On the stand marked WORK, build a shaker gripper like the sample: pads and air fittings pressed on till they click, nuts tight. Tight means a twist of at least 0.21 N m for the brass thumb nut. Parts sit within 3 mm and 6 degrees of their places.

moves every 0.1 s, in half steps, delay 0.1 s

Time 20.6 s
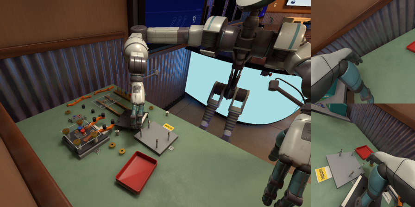C534 R484625409504600501485501401119t522463637i530652638m506653639e474556548 L578591305500600500555500584119t521514652i530370654m506370654e692588351

R485500511500540502500
R487500511500538502500
R487500511500540500500
R487500509502540500500
R488500507502540500500e497496487
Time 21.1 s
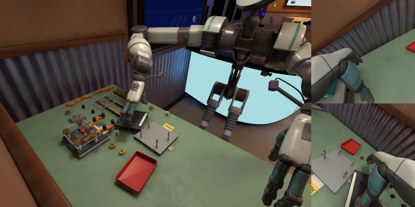C534 R480625412504600499449501414119t522463637i530652638m506653639e474557549 L578591305500600500555500584119t521514652i530370654m506370654e692588351

R490500508502540500500
R492500508502538500500
R492502508502538500500
R492502506502540500500
R492502506502540500500
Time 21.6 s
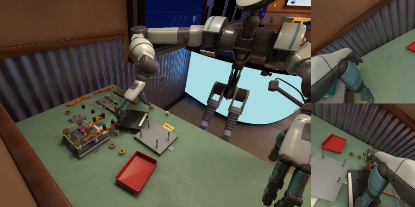C534 R477625414504600498421502438119t522463637i530652638m506653639e474558545 L578591305500600500555500584119t521514652i530370654m506370654e692588351

R493502504502540500500
R493502504502540500500
R495502505502540500500
R492504508504538501500e496502466
R487506511504538501500e495498468
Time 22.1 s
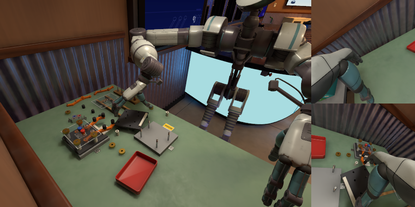C534 R475626416504600496404503472119t522463637i530652638m506653639e473559538 L578591305500600500555500584119t521514652i530370654m506370654e692588351

R485510511502540500500e497502469
R487514511502540500500e498502467
R490516508502540500500e497500462
R494520507502540499500
R497518503502534499500
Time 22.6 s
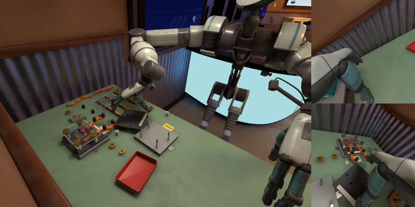C534 R472628418502600495400503506119t522463637i530652638m506653639e472559531 L578591305500600500555500584119t521514652i530370654m506370654e692588351

R498514500502528500500
R500510500504516501500
R502504500502506499500
R500500500
hold
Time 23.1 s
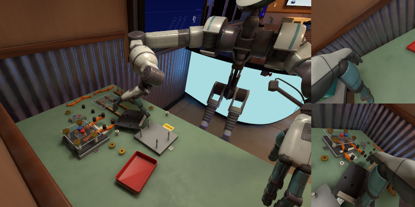C534 R471632419502600495404504527119t522463637i530652638m506653639e472562525 L578591305500600500555500584119t521514652i530370654m506370654e692588351

hold
R501510502
R501520504
R501532504
R501538502
